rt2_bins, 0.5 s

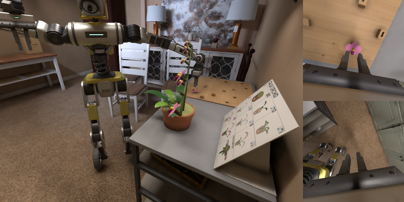R 304 -279 1165, 14 0 -99, 49 -87 7, 19. L 128 688 836, 0 0 -100, 71 -70 0, 26. Base. Camera 1055 63 1244, -85 24 -46, 27 96 0

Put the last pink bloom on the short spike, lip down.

0 128 128 128 128 128 128 210 127 128 118 128 128 128 195 128 128 128
